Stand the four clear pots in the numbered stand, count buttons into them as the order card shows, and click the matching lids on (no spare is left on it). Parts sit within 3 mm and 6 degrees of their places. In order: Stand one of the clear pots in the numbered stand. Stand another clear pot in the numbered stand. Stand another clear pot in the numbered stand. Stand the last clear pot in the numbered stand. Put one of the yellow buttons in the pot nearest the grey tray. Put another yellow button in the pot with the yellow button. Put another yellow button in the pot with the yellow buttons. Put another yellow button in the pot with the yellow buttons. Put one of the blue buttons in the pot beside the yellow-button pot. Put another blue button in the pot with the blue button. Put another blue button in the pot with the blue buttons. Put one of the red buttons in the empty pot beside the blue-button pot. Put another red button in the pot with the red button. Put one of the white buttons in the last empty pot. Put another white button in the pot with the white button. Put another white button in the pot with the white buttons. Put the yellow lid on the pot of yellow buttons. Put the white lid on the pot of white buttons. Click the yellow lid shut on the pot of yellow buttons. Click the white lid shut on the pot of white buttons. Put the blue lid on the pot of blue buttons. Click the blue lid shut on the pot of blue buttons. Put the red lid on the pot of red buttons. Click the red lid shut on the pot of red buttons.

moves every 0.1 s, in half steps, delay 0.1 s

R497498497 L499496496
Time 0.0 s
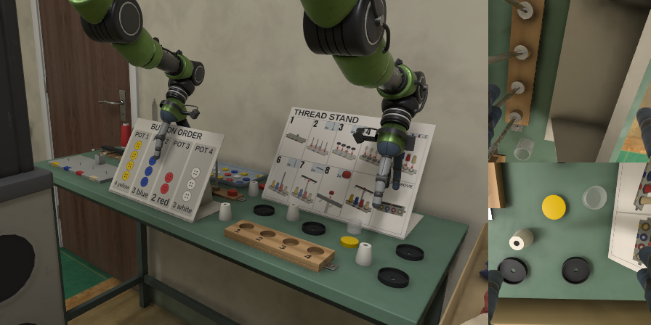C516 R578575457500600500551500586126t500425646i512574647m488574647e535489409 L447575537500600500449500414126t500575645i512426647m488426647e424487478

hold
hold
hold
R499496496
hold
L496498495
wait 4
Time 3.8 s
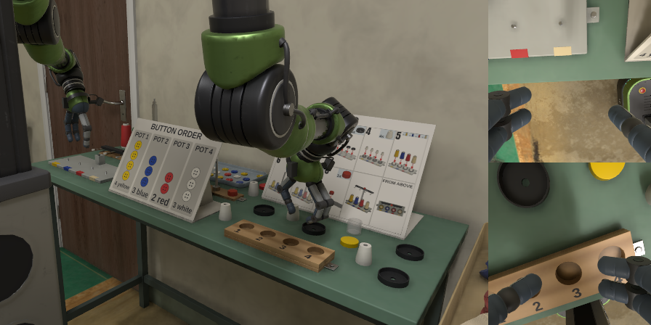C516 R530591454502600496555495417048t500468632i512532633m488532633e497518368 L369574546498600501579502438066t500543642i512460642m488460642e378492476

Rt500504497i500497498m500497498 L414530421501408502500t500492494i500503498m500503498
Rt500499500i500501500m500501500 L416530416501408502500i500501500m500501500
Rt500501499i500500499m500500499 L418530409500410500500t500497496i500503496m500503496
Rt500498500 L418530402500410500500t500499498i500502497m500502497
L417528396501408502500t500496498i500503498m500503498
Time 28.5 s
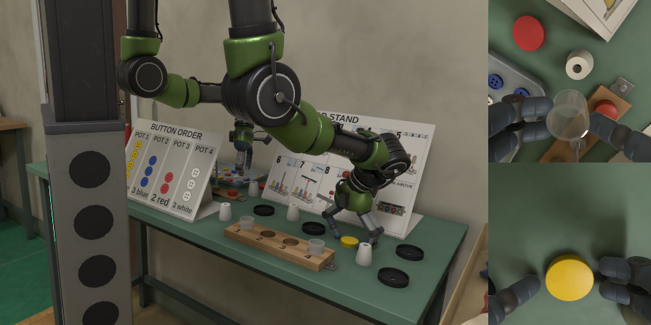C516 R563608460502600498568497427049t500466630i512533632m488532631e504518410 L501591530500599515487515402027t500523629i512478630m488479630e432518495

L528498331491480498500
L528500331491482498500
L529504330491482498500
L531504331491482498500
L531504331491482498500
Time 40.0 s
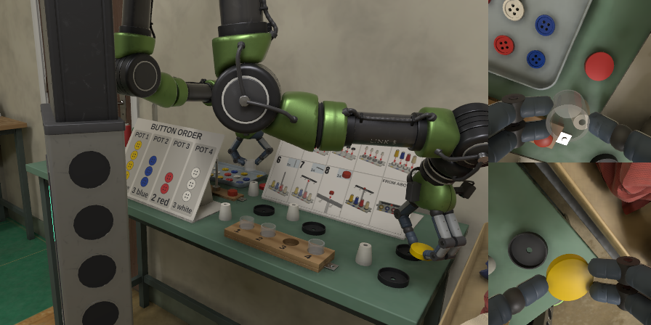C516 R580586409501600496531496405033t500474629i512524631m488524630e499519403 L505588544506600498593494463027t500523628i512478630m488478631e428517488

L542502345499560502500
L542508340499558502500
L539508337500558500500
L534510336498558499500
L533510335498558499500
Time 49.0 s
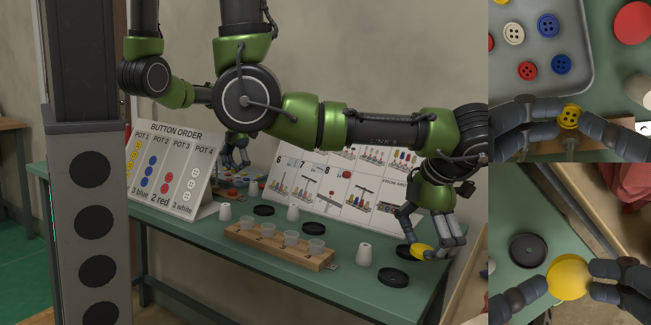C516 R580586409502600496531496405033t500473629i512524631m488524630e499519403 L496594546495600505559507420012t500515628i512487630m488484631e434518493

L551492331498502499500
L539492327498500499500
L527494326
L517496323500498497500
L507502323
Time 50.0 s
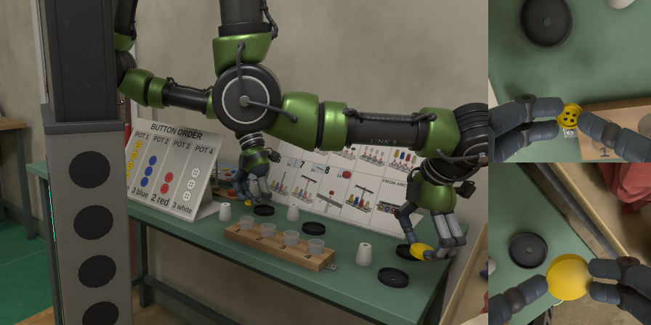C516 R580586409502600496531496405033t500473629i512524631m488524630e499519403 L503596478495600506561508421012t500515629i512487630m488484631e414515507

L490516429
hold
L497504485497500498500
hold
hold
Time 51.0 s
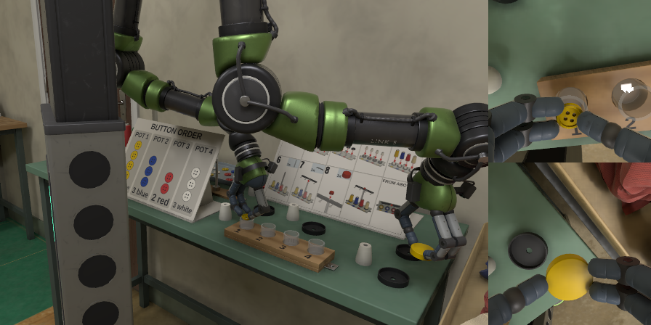C516 R580586409502600496531496405033t500473629i512524631m488524630e499519403 L502598470497600504561505421012t500515629i512486631m488484631e417515511

Lt500503500i500498500m500498500
Lt500504501i500496500m500496500
L497496500t500505501i500494500
L499490504
L500482526500494500500
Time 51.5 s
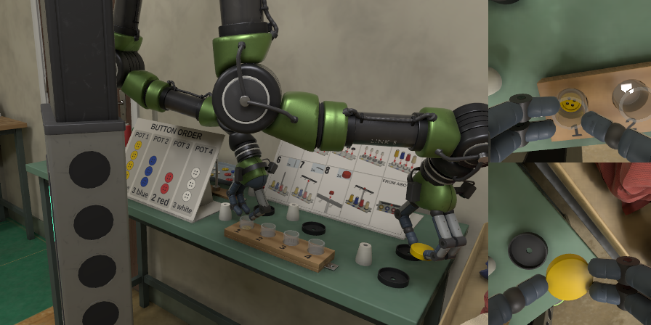C516 R580586409502600496531496405033t500473629i512524631m488524630e499519403 L502598470497600504561505421022t500520629i512481631m488481631e416515511

L502478552500488500500
L505472591500480500500
L506468619502472501500
L506468642502464501500
L506470655502460501500
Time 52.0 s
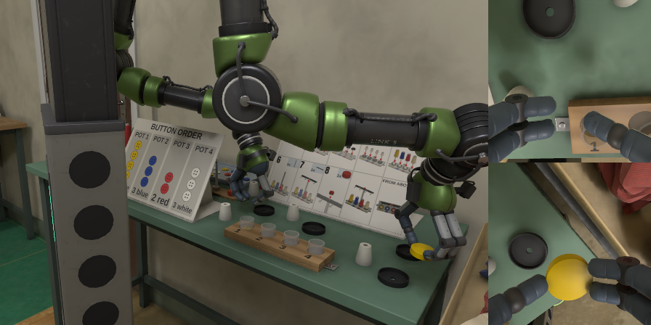C516 R580586409502600496531496405033t500473629i512524631m488524630e499519403 L504592488496600503572505431023t500521629i512480631m488480631e410514503

L504474663502458501500
L503476665503458500500
L502480666503458500500
L498484668503460500500
L491488668503460500500
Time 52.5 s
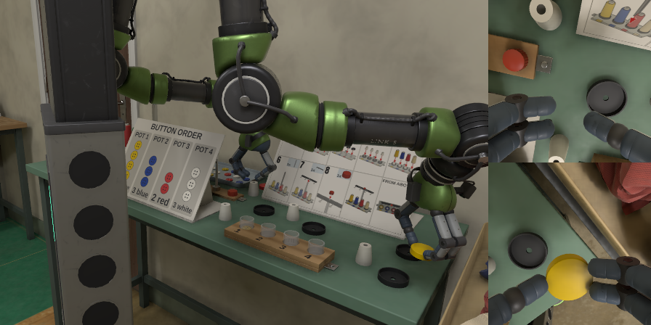C516 R580586409502600496531496405033t500473629i512524631m488524630e499519403 L505588521496600501589505455023t500521629i512480631m488480631e417515489

L481492668502460501500
L475502666502460501500
L475514666503458500500
L481528663503456500500
L487540660502454501500
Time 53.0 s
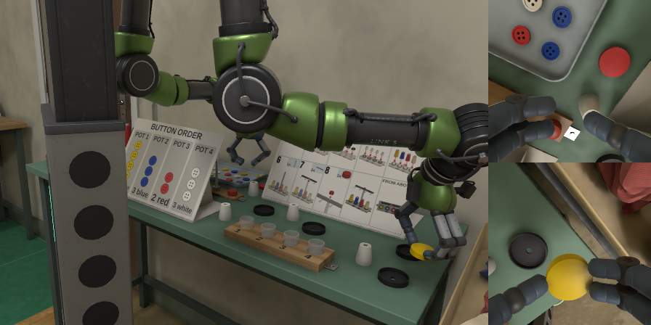C516 R580586409502600496531496405033t500473629i512524631m488524630e499519403 L502589554496600500598504482023t500521629i512480631m488480631e433518491

L492544653502454501500
L496544642502456501500
L498542620503464500500
L497536594503472500500
L497524559
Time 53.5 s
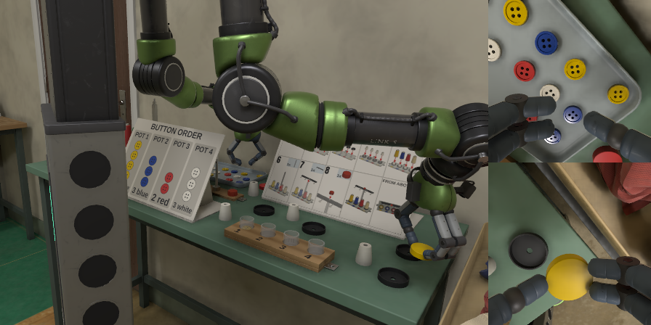C516 R580586409502600496531496405033t500473629i512524631m488524630e499519403 L501598582496600498599504510023t500521629i512480631m488480631e445519508

hold
hold
L499500502
hold
hold
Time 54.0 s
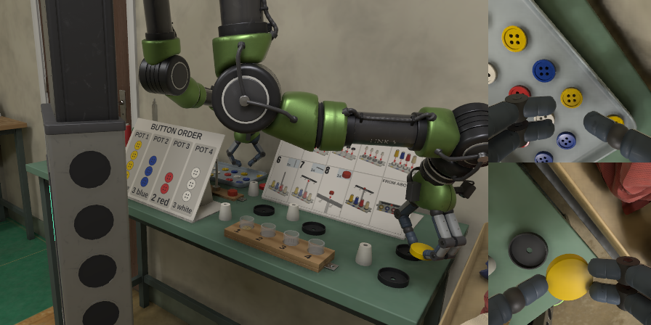C516 R580586409502600496531496405033t500473629i512524631m488524630e499519403 L501600585496600499599504513023t500521629i512480631m488480631e446518511

L502514501
L503530502
L503538502
L500536503
L497530500
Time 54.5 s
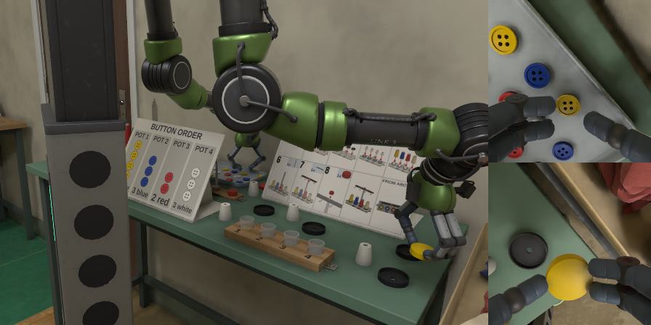C516 R580586409502600496531496405033t500473629i512524631m488524630e499519403 L501605586496600499599505513023t500521629i512480631m488480631e447518513

L498520499t500496500i500504500m500505500
L498512499t500495500i500505500
L498506499t500495500i500505500m500505500
Lt500495500i500505500m500505500
Lt500499500i500501500m500501500
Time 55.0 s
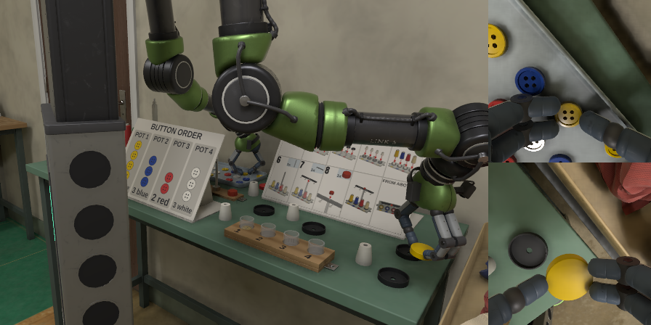C516 R580586409502600496531496405033t500473629i512524631m488524630e499519403 L502608586496600500599504513015t500516630i512484631m488485631e448518514

Lt500498498i500502498m500502498
Lt500496497i500503497m500504497
L497500498t500497498i500502498m500503498
L497494498m500502499
L497486498
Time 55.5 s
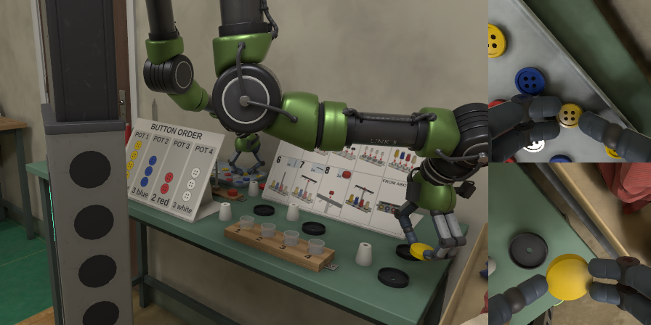C516 R580586409502600496531496405033t500473629i512524631m488524630e499519403 L501608586496600499599504513013t500516628i512485630m488485631e448518514

L498478496i500502499
L499464482500502500500t500497499i500503499m500503498
L500452457500506500500
L502440420500512500500t500496498
Rt500506497i500496499 L502432390502520501500i500503499m500503499
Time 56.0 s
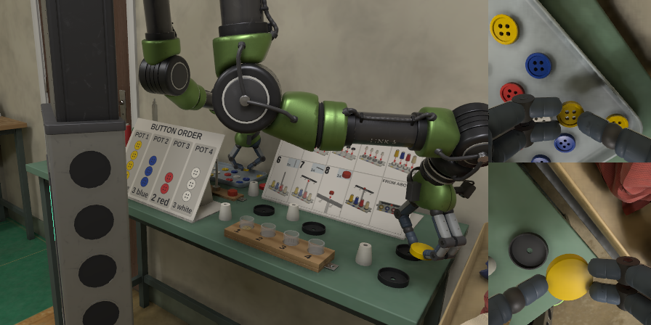C516 R580586409502600496531495405033t500473629i512524631m488524630e499519403 L502601580496600500599504510012t500515628i512485630m488486630e444519507

L500434363500524500500
L500442348499528502500
L502454339499530502500
L505466334499530502500
L509478332497530500500
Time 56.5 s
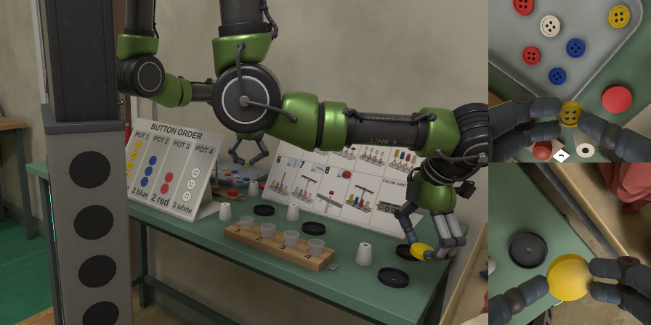C516 R580586409501600496531496405033t500474628i512524631m488524631e499519403 L502589550494600501599506492012t500515628i512485630m488486630e430517489

L512488332497530500500
L511498331497532500500
L509504329498532499500
L505510328498534499500
L500514328498534499500
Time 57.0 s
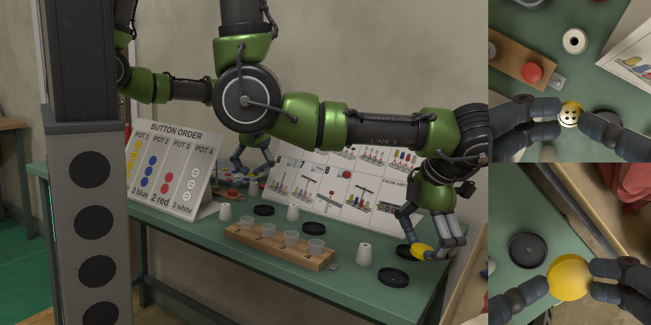C516 R580586409501600496531496405033t500474628i512524631m488524631e499519403 L505589516494600503595507470012t500515628i512485630m488486630e412514491

L495520328497536498500
L490526332496536499500
L486532339496536499500
L485534351497532498500
L484532371497526498500
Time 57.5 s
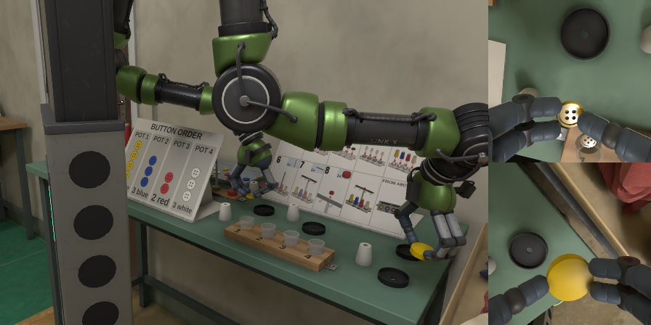C516 R580586409502600496531496405033t500474628i512524631m488524631e499519403 L504594483495600504585506448012t500515628i512485630m488486630e410514508

Rt500504499i500495498 L487526396497520498500
L490516431496514499500
hold
hold
L497502495
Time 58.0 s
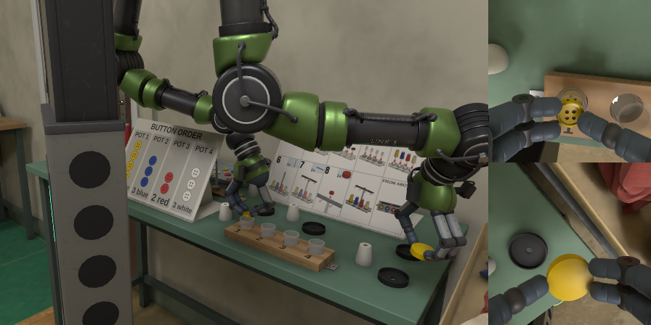C516 R580586409502600496531496405033t500474629i512524631m488524631e499519403 L502597470496600503580505440012t500515628i512485630m488486630e416515513

hold
hold
L496504499
L494508501
hold
Lm500502500
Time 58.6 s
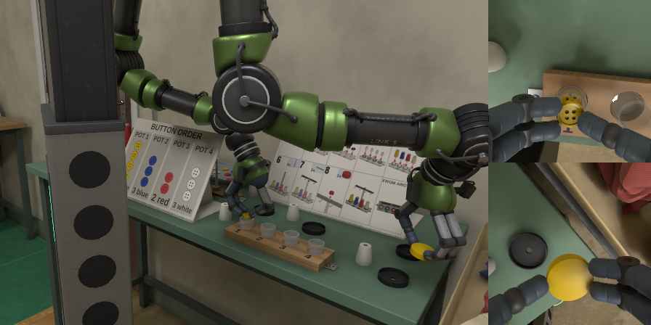C516 R580586409502600496531496405033t500474629i512524631m488524631e499519403 L502598469496600503580505440012t500515628i512485630m488486630e416515513

L497502500t500499500i500501500m500501500
Lt500501500i500499500m500499500
L498502499t500503500i500498500m500498500
L498500499t500504500i500496500m500496500
L498494499t500504501i500496500m500495500
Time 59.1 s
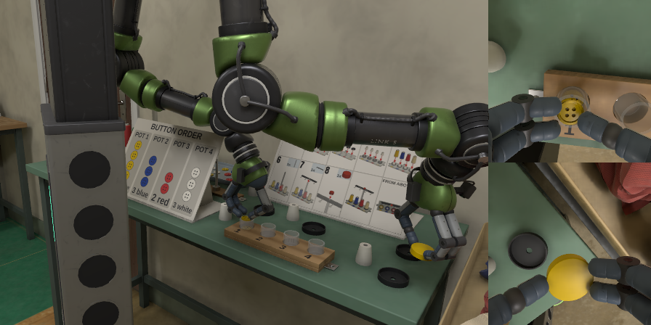C516 R580586409502600496531496405033t500474629i512524631m488524631e499519403 L502599469496600503580505440015t500517628i512484630m488485631e416515513

L499488504t500503501
L500484526500498500500t500502501i500498500
L504480554500494500500
L508474590502490501500t500501500
L513468619502486501500t500501500
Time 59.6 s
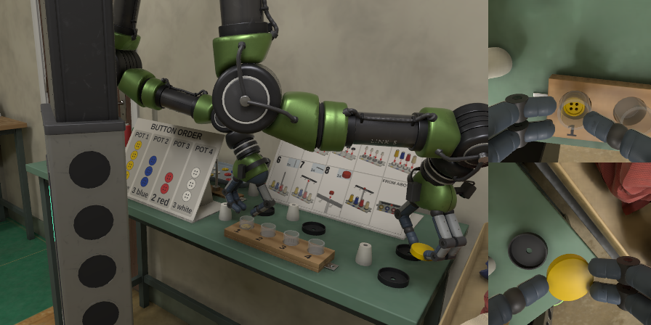C516 R580586409501600496531496405033t500474629i512524631m488524631e499519403 L503595477496600502581505442023t500520629i512480630m488480631e412514511

L512468644502484501500
L510472655502482501500
L507478663503482500500
L506482667503482500500
L500484668503484500500
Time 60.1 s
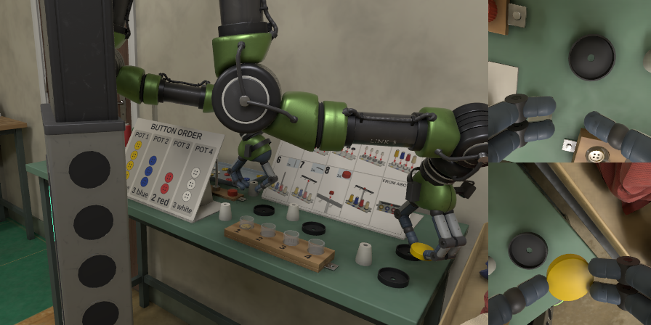C516 R580586409502600496531496405033t500474629i512524631m488524631e499519403 L505590504495600502587505451024t500521629i512480630m488480631e411514493

L498486668503484500500
L488490668502482501500
L476496667502480501500
L462504666502478501500
L451510663503474500500
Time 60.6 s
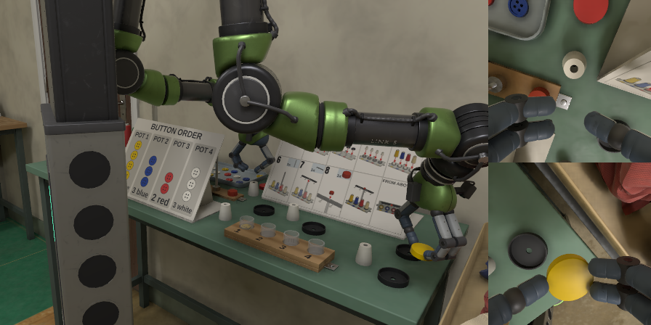C516 R580586409502600496531496405033t500474629i512524631m488524631e499519403 L504589538495600501593505463024t500521629i512480630m488480631e428517488

L445518661503470500500
L444522659502468501500
L442526658502466501500
L444528656502464501500
Rt500503499i500494497m500494497 L446530651502464501500
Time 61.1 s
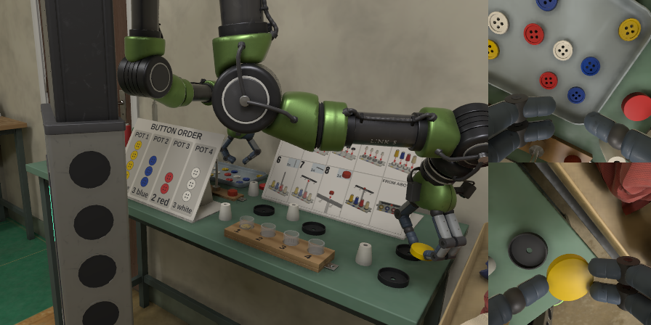C516 R580586409502600496531496405033t500474629i512524631m488524631e499519403 L492593573496600500599504486024t500521629i512480630m488480631e440519500

L448530637502468501500
L456530615502474501500
L464528591502480501500
L477520556
L488510529503492500500
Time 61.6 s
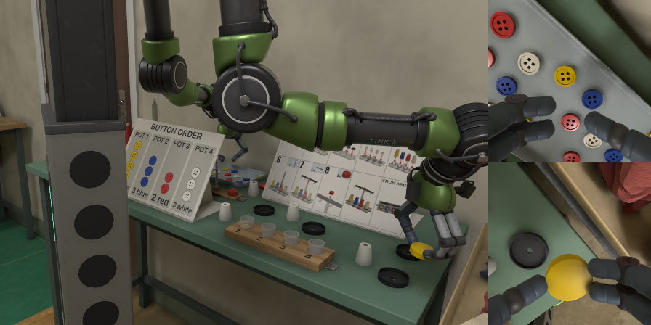C516 R580586409502600496531496405033t500473629i512523630m488523630e499519403 L484599595496600499600504503024t500521629i512480630m488480631e445518517

hold
hold
L498498499502500501500
hold
hold
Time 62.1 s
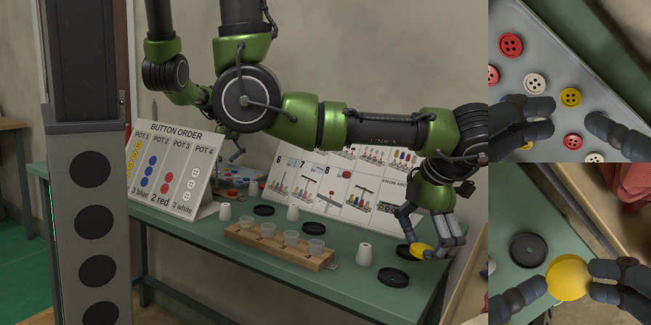C516 R580586409502600496531496405033t500473629i512523630m488523630e499519403 L483600597496600500600504505024t500521629i512480630m488480631e446517517

hold
L502514501
L502528504
L502538504
L499538502
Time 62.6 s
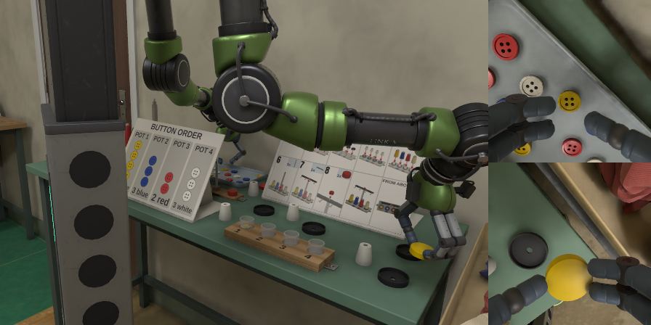C516 R580586409502600496531496405033t500473629i512523630m488523630e499519403 L484604598495600500600505505024t500521629i512480630m488480631e446517519

L498530499
L498520499t500496500i500504500m500504500
L498512499t500495500i500505500m500505500
Lm500505500
Lt500495500i500505500m500505500
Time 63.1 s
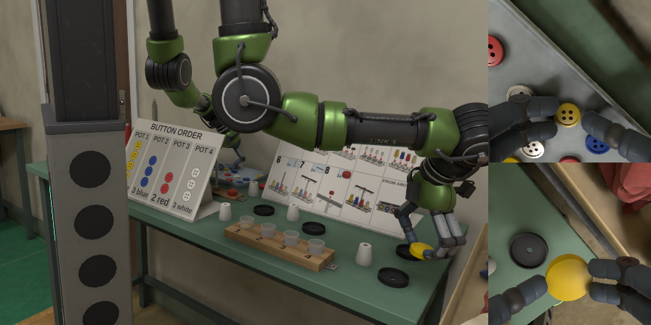C516 R580586409502600496531496405033t500473629i512523630m488523630e499519403 L484608598495600500600505505016t500517629i512484630m488484631e447517521

Lt500500501i500502500m500501500
L497504498t500499499i500501499m500501499
L497504498t500497498i500502498m500502498
L497500498
L497494498m500503499
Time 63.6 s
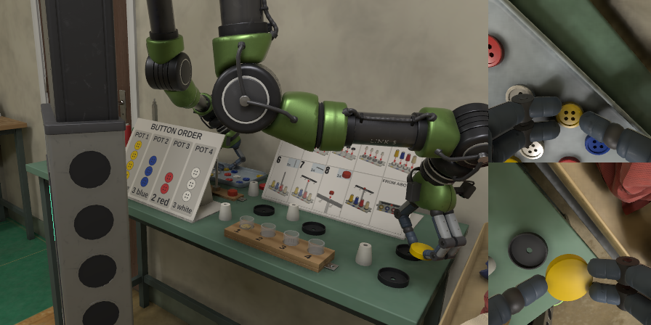C516 R580586409502600496531496405033t500473629i512523630m488523630e499519403 L484608598495600500600505505014t500517628i512485630m488485630e447517521

L497486498
L499478494i500503499
L505466481500504500500t500497499
L514452460500508500500
L526442424500514500500t500496498i500503499m500503499
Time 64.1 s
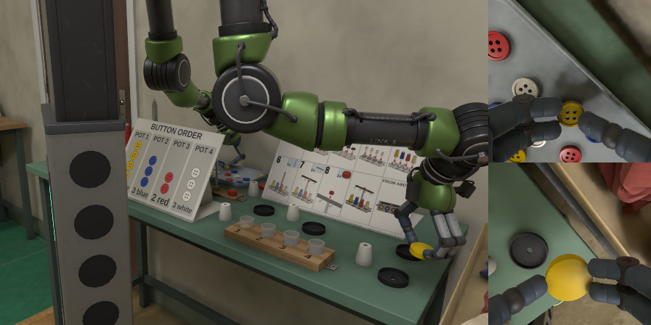C516 R580586409502600496531495405033t500473629i512523630m488523630e499519403 L485603596495600500600505503012t500515628i512485630m488486630e446517517

L538438393500518500500t500495498i500504499
L546444366499524502500m500504498
L550454351499526502500
L551466344499528502500i500504498
L550474339500528500500
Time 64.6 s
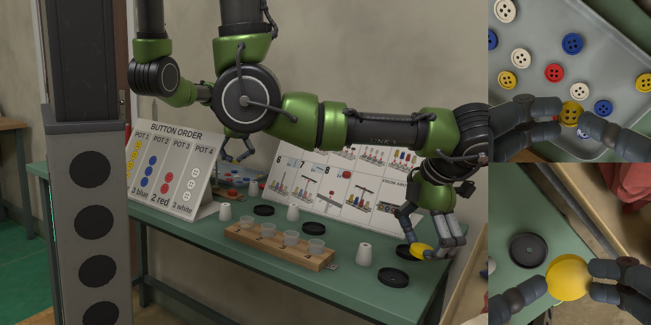C516 R580586409502600496531496405033t500473629i512523630m488523630e499519403 L494593570494600501599506487012t500515629i512486631m488486630e439519498

L549480337498528499500
L544484336498526499500
L538488334498526499500
L529492330497524500500
L519498330497524500500
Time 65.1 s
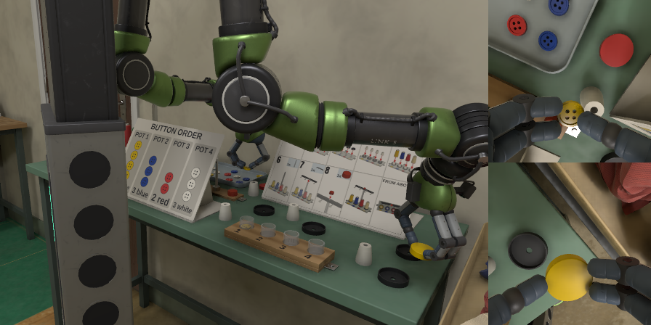C516 R580586409501600496531496405033t500473629i512523630m488523630e499519403 L503589537494600503595507469012t500515629i512486631m488486630e424516488

L512502329498522499500
L505506328498524499500
L499510329497524498500
L492516329497524498500
L490520332497526498500
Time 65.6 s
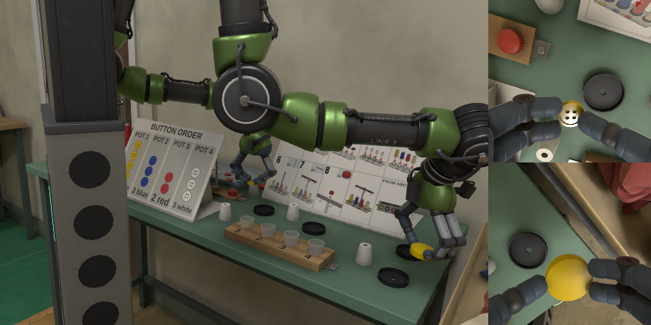C516 R580586409502600496531496405033t500473629i512523630m488523630e499519403 L505591499494600504588507453012t500515629i512486631m488486630e410513497

L485526338497524498500
L483530350495524496500
L484530371495520496500
L486526395495516496500
L489516430
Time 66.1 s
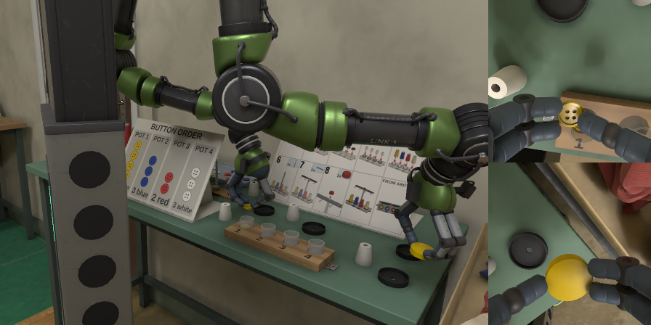C516 R580586409502600496531496405033t500473629i512523630m488523630e499519403 L502596474496600504581505441012t500515629i512486631m488486630e413514512

hold
hold
hold
hold
hold
L498506499
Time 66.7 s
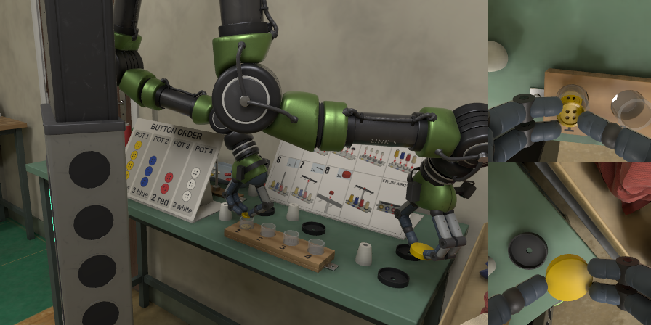C516 R580586409502600496531496405033t500473629i512523630m488523630e499519403 L502597469497600503579504439012t500515629i512486631m488486630e415514513

L498508499t500496498i500503498m500502499
L500510500t500499500i500501500m500501500
Lt500501500i500499500m500499500
Lt500502500i500498500m500498500
Lt500504500i500496500m500496500
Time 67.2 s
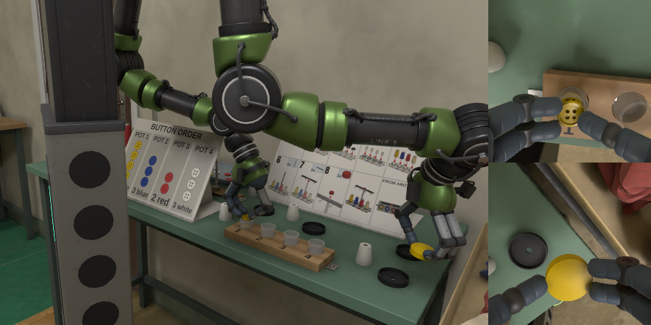C516 R580586409502600496531496405033t500473629i512523630m488523630e499519403 L502599469497600502579504439013t500516629i512485631m488486630e416515513

L497494500t500505500i500495500m500495500
L498490503
L500482526502500501500m500497500
L506478553
L511474593t500500501
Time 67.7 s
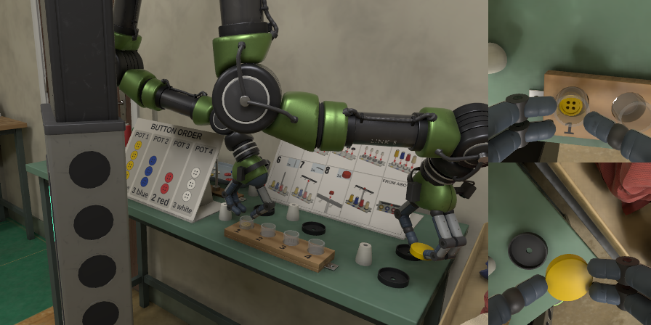C516 R580586409502600496531496405033t500473629i512523630m488523630e499519403 L502597471496600503579505439023t500521629i512480631m488481631e414514512

L515470624500500503500
L514474648
L512480659502502501500
L507490666502504501500
L504496671
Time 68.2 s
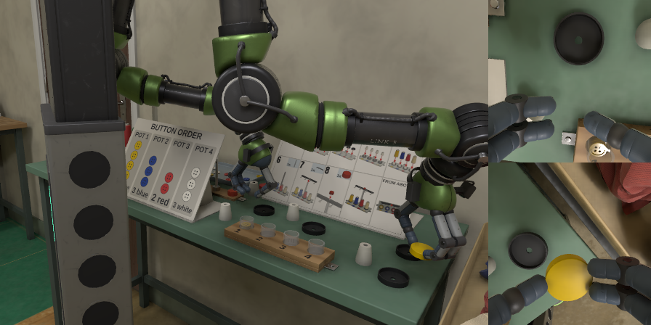C516 R580586409502600496531496405033t500473629i512523630m488523630e499519403 L505592498495600502579506439023t500521630i512480631m488480631e412514496

L497502673502504501500
L487506673502504501500
L472508669502504501500
L453510664
Rt500505499i500495498m500496499 L432510658
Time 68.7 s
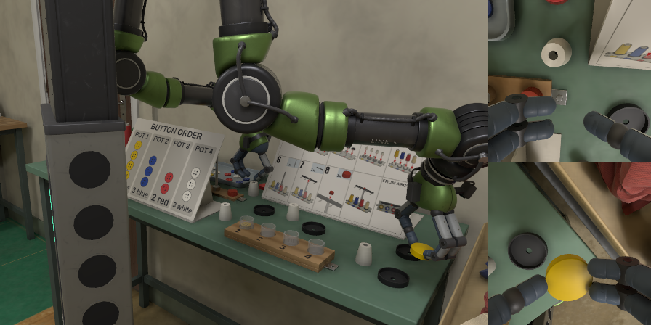C516 R580586409502600496531496405033t500473629i512523630m488523630e499519403 L504593533495600502578505437023t500521630i512480631m488480631e428517490

L416510650503500500500
L402510642503498500500
L394510635502496501500
L393514627502496501500
L400518618
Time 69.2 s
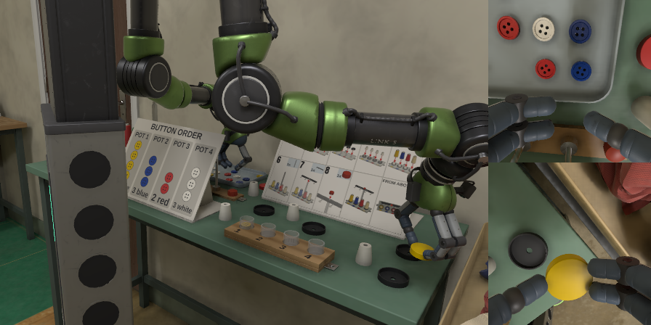C516 R580586409502600496531496405033t500473629i512523630m488523630e499519403 L486595562496600502578504438023t500521630i512480631m488480631e439519497

L415522599502498501500
L432524577
L456518547
L477510523
hold
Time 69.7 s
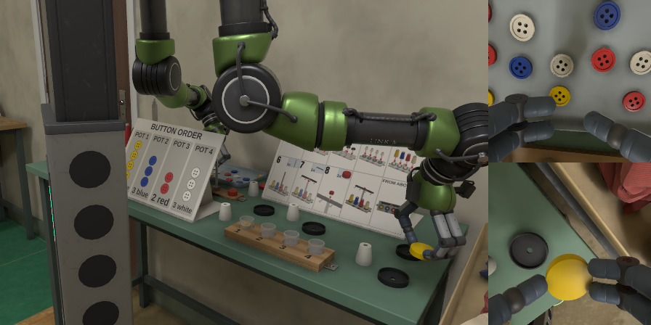C516 R580586409502600496531496405033t500473629i512523630m488523630e499519403 L472599579497600503579504439023t500521630i512480631m488480631e442519508

hold
hold
L497516500500498500500
L494532501
L494540501
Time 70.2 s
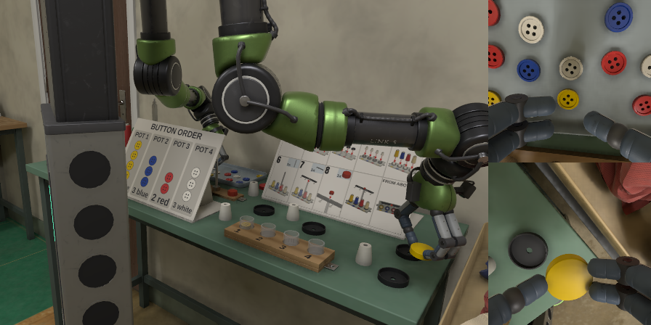C516 R580586409502600496531496405033t500473629i512523630m488523630e499519403 L471601580496600503579505439023t500521630i512480631m488480631e443519509

L496538499
L498530499
L498522499t500495500i500504500m500504500
Li500505500m500505500
L498506499t500495500i500505500m500505500
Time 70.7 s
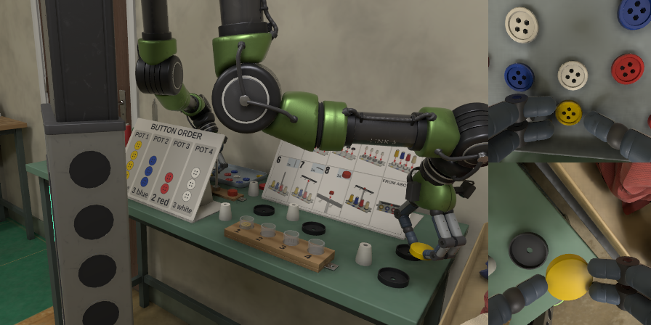C516 R580586409502600496531496405033t500473629i512523630m488523630e499519403 L471608580496600503580505440020t500519630i512482631m488481631e443518511

Lt500495500i500505500m500505500
Lt500499499i500501499m500501499
Lt500497498i500502498m500502498
Lt500495497i500504498m500503498
L498500499i500504498
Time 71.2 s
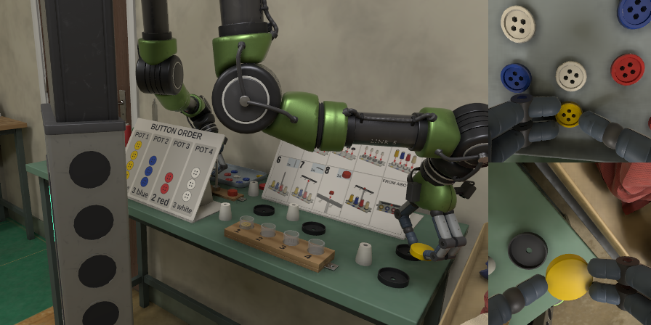C516 R580586409502600496531496405033t500473629i512523630m488523630e499519403 L471608580496600503580505440015t500516629i512484630m488484630e443518511

L498494499
L498488499t500497499i500503499
L501480496
L511464483
L527452465t500495498i500503499m500503499
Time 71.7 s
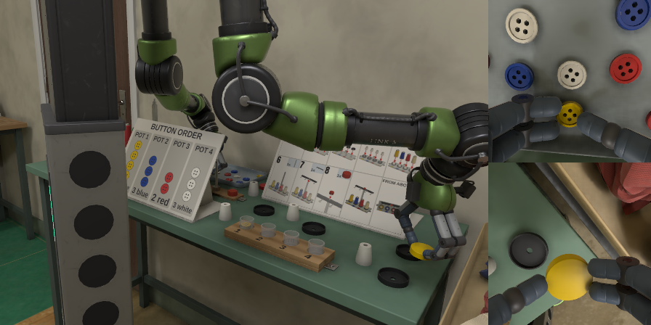C516 R580586409502600496531495405033t500473629i512523630m488523630e499519403 L472604579496600503580505440013t500515629i512485630m488485630e443519509

L551442438502502501500
L573442410i500504498
L590454388499504502500m500504498
L600468372499504502500
L599480364499504502500t500495497
